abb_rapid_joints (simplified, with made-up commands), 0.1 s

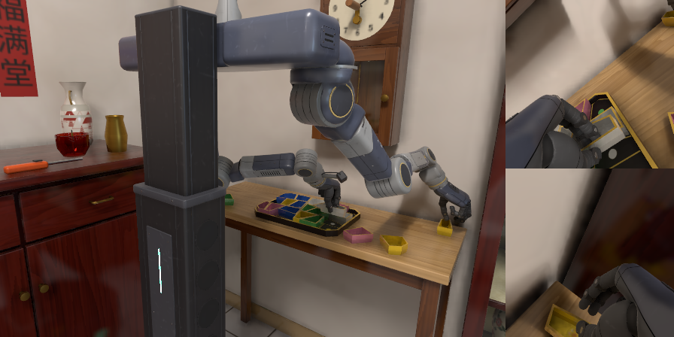R joints 19 54 -27 37 -14 -67 87, 687 -403 51, 24 5 -97, 21 -98 0, 12, tips 15 33 124, 24 60 125, 6 61 125, -10 40 66, -21 39 60. L joints 1 33 -72 89 -15 -82 71, 472 -73 69, 22 -1 -98, -98 4 -22, 0, tips 15 -39 124, 24 -54 125, 7 -54 125, -11 -43 56, -22 -42 51. Torso joints 597. Base. Camera -550 -532 452, 77 60 -22, 62 -79 1
T_ROB_R: MoveAbsJ [18.9,53.8,-26.7,36.5,-13.7,-67.3,87.1], v10, fine, tool0;
T_ROB_R: g_MoveTo 12.5;
T_ROB_R: Set_thumb [14.8,33.0,124.4];
T_ROB_R: Set_index [23.6,60.2,124.9];
T_ROB_R: Set_middle [6.3,60.7,125.2];
T_ROB_R: Set_ring [-9.6,40.3,66.2];
T_ROB_R: Set_little [-21.0,38.9,59.5];
T_ROB_L: MoveAbsJ [1.5,33.5,-72.3,89.2,-14.5,-81.5,70.5], v10, fine, tool0;
T_ROB_L: g_MoveTo 0.0;
T_ROB_L: Set_thumb [14.9,-39.4,124.0];
T_ROB_L: Set_index [23.9,-53.6,125.5];
T_ROB_L: Set_middle [7.0,-53.5,125.4];
T_ROB_L: Set_ring [-10.6,-43.4,55.5];
T_ROB_L: Set_little [-22.1,-41.6,50.7];
Set_torso [597.1];
Set_base [0.0,0.0,0.0];

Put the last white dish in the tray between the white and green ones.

T_ROB_R: MoveAbsJ [18.9,53.5,-26.7,35.7,-13.9,-66.4,87.5], v40, fine, tool0;
T_ROB_R: Set_middle [6.3,60.8,125.2];
T_ROB_R: Set_ring [-9.6,40.4,66.2];
T_ROB_R: Set_little [-20.7,38.8,59.6];
T_ROB_L: MoveAbsJ [3.5,31.9,-73.9,89.4,-16.1,-78.7,70.3], v80, fine, tool0;
T_ROB_L: g_MoveTo 0.4;
T_ROB_L: Set_thumb [16.9,-53.2,118.3];
T_ROB_L: Set_index [22.2,-47.8,122.6];
T_ROB_L: Set_middle [5.8,-46.9,122.0];
T_ROB_L: Set_ring [-10.3,-42.9,55.5];
T_ROB_L: Set_little [-21.6,-41.5,50.6];
Set_base [0.0,-0.1,0.0];
